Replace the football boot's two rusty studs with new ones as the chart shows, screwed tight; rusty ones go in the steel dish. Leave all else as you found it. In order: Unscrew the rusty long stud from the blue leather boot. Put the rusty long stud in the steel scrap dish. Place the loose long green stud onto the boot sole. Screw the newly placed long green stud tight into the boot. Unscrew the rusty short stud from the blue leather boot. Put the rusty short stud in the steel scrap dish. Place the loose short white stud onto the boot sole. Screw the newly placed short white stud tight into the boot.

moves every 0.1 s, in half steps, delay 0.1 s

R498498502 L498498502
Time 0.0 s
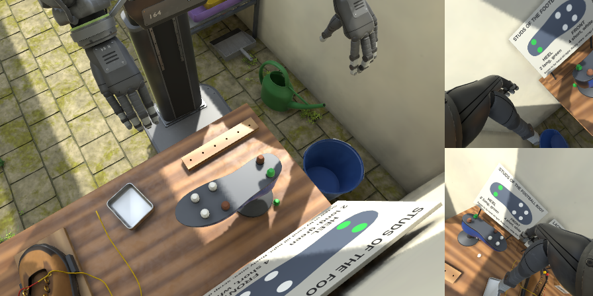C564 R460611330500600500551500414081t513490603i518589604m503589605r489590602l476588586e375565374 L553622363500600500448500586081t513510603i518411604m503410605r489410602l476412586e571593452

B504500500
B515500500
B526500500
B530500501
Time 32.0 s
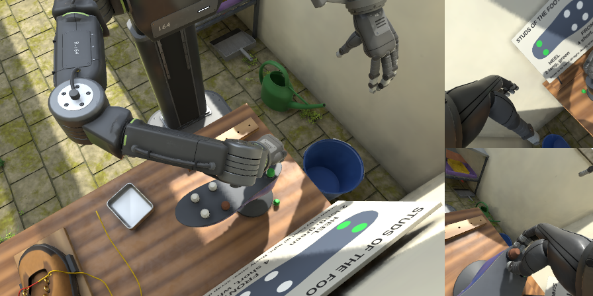C564 R516666325500600501567499574028t513518605i520558605m506558605r492533555l482533549e432616329 L560622352500600500448500586081t513510603i518411604m503410605r489410602l476412586e578593441

hold
hold
R496498500498546500500
R494498501498592502500e433458494
R492498501498622500500
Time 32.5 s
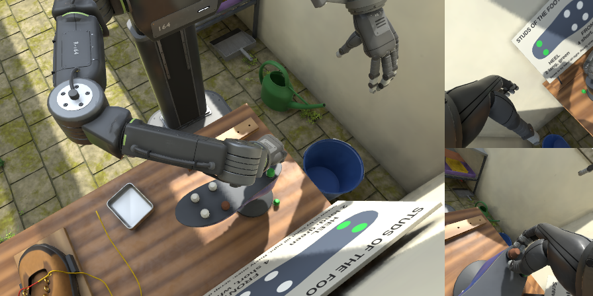C564 R516666325500600500572500570025t513520605i520558605m506558605r492534555l482533550e431616328 L560622352500600500448500586081t513510603i518411604m503410605r489410602l476412586e578593441

R492496503500628498500
R494496505502622496500e486384523
R494496505502612496500e511392529
R494498505502608498500e518440518
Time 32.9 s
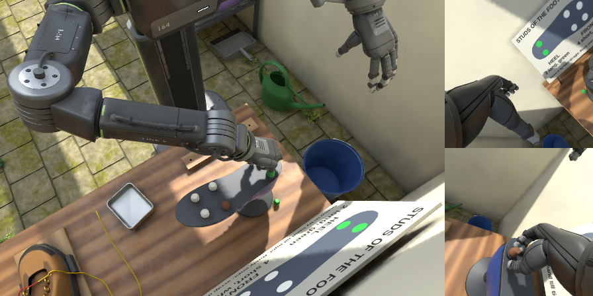C564 R515667325498600499600502504025t513520605i520558605m506558605r492534555l482533550e422601329 L560622352500600500448500586081t513510603i518411604m503410605r489410602l476412586e578593441

R494498505500616498500
R496496500498618496500
R498494496496586496500
R497498494496546496500
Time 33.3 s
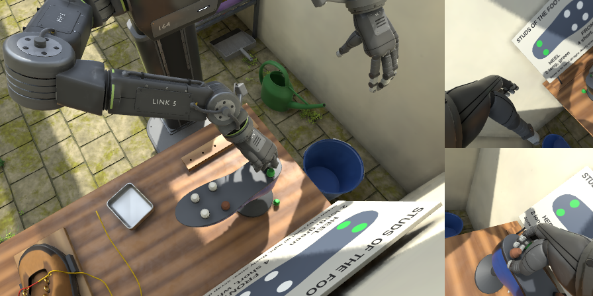C564 R514667326498600502586502449025t513520605i520558605m506558605r492534555l482533550e426593332 L560622352500600500448500586081t513510603i518411604m503410605r489410602l476412586e578593441

hold
R495502494500506500500t500505499i500497500m499502501
Rt500506499i500496500
Rt500506500i500495500
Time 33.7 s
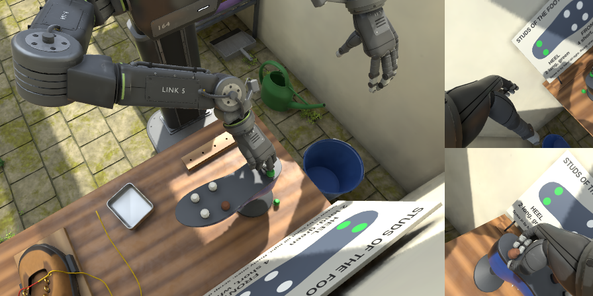C564 R514666326501600500568499427023t513520605i520558605m506553604r492534555l482533550e428592333 L560622352500600500448500586081t513510603i518411604m503410605r489410602l476412586e578593441

Rt500504500i500495500
Rt500504500i500495500
Rt501512496i499494498m500495498
Rt504533483i497483493m499484493r500500498l500500498
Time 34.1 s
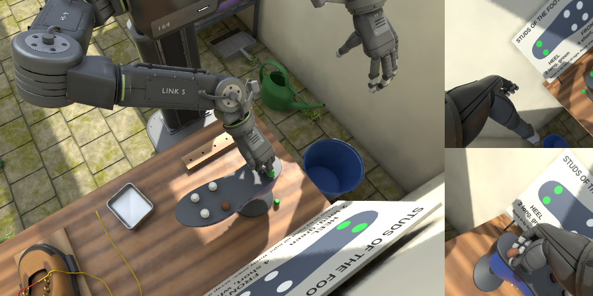C564 R514666325500600500568500426015t513526605i520554606m505554605r492534555l482533550e428592333 L560622352500600500448500586081t513510603i518411604m503410605r489410602l476412586e578593441

Rt508545467i496474486m499477486
R500498502500496500500t508538475i496477489m499485492r500500497
R502500502500482500500t511535473i496476487m500490494l501500498
R501500508500466500500t510530473i496476486m499484491r500500498
